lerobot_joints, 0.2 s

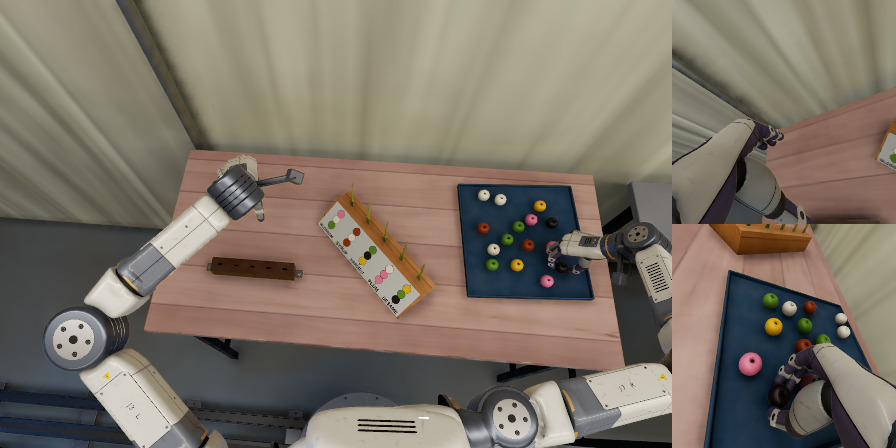R joints 87 97 -110 73 132 -66 -79, 350 -623 24, -14 2 -99, 73 68 -9, 27, tips 15 24 125, 23 66 126, 6 66 125, -10 40 66, -22 39 59. L joints 109 31 -89 93 -106 83 -117, 615 91 306, 0 0 -100, -100 0 0, 96, tips 15 12 123, 21 -106 124, 4 -106 125, -13 -107 122, -28 -104 102. Torso joints 641. Base. Camera 128 25 1151, 40 -9 -91, -25 -97 -2
{"right_j1.pos": 87.5, "right_j2.pos": 96.6, "right_j3.pos": -109.5, "right_j4.pos": 73.0, "right_j5.pos": 132.1, "right_j6.pos": -66.1, "right_j7.pos": -79.4, "right_grip.pos": 28, "right_thumb_x.pos": 15.0, "right_thumb_y.pos": 24.4, "right_thumb_z.pos": 124.7, "right_index_x.pos": 23.5, "right_index_y.pos": 66.3, "right_index_z.pos": 125.6, "right_middle_x.pos": 5.8, "right_middle_y.pos": 66.0, "right_middle_z.pos": 125.4, "right_ring_x.pos": -9.8, "right_ring_y.pos": 40.2, "right_ring_z.pos": 66.1, "right_little_x.pos": -21.5, "right_little_y.pos": 39.3, "right_little_z.pos": 59.4, "left_j1.pos": 109.2, "left_j2.pos": 30.6, "left_j3.pos": -89.1, "left_j4.pos": 93.0, "left_j5.pos": -105.8, "left_j6.pos": 82.7, "left_j7.pos": -116.7, "left_grip.pos": 100, "left_thumb_x.pos": 15.0, "left_thumb_y.pos": 12.0, "left_thumb_z.pos": 123.1, "left_index_x.pos": 21.1, "left_index_y.pos": -105.6, "left_index_z.pos": 124.2, "left_middle_x.pos": 4.0, "left_middle_y.pos": -106.2, "left_middle_z.pos": 125.3, "left_ring_x.pos": -12.6, "left_ring_y.pos": -106.9, "left_ring_z.pos": 121.5, "left_little_x.pos": -28.2, "left_little_y.pos": -104.4, "left_little_z.pos": 102.2, "t1.pos": 641.5, "forward.pos": 0.0, "left.pos": 0.0, "turn_left.pos": 0.0}

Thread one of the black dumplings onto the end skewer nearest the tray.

{"right_j1.pos": 87.7, "right_j2.pos": 96.8, "right_j3.pos": -108.9, "right_j4.pos": 73.1, "right_j5.pos": 131.6, "right_j6.pos": -66.9, "right_j7.pos": -79.3, "right_grip.pos": 11, "right_thumb_x.pos": 15.0, "right_thumb_y.pos": 24.4, "right_thumb_z.pos": 123.7, "right_index_x.pos": 23.5, "right_index_y.pos": 65.4, "right_index_z.pos": 125.6, "right_middle_x.pos": 5.8, "right_middle_y.pos": 61.0, "right_middle_z.pos": 125.4, "right_ring_x.pos": -10.1, "right_ring_y.pos": 40.3, "right_ring_z.pos": 66.4, "right_little_x.pos": -21.3, "right_little_y.pos": 39.4, "right_little_z.pos": 59.4, "left_j1.pos": 109.2, "left_j2.pos": 30.6, "left_j3.pos": -89.1, "left_j4.pos": 93.0, "left_j5.pos": -105.8, "left_j6.pos": 82.7, "left_j7.pos": -116.7, "left_grip.pos": 100, "left_thumb_x.pos": 15.0, "left_thumb_y.pos": 12.0, "left_thumb_z.pos": 123.1, "left_index_x.pos": 21.1, "left_index_y.pos": -105.6, "left_index_z.pos": 124.2, "left_middle_x.pos": 4.0, "left_middle_y.pos": -106.2, "left_middle_z.pos": 125.3, "left_ring_x.pos": -12.6, "left_ring_y.pos": -106.9, "left_ring_z.pos": 121.5, "left_little_x.pos": -28.2, "left_little_y.pos": -104.4, "left_little_z.pos": 102.2, "t1.pos": 641.5, "forward.pos": 0.0, "left.pos": 0.1, "turn_left.pos": 0.0}
